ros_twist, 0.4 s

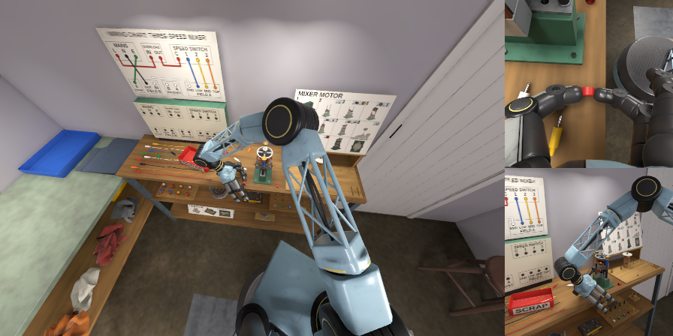R 394 530 -1, 27 -59 -76, -91 -41 0, 14, tips 0 -21 158, 30 95 176, 0 16 160, -30 95 176. Camera 14 242 805, 50 31 -81, 53 -85 0

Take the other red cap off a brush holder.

twist: {linear: {x: 0.000, y: 0.000, z: 0.000}, angular: {x: 0.00, y: 0.00, z: 0.00}}
gripper: {position: 0.015}
thumb: {thumb_x: 0.000, thumb_y: -0.017, thumb_z: 0.008}
index: {index_x: 0.000, index_y: 0.000, index_z: 0.000}
middle: {middle_x: 0.000, middle_y: 0.027, middle_z: 0.013}
ring: {ring_x: 0.000, ring_y: 0.000, ring_z: 0.000}
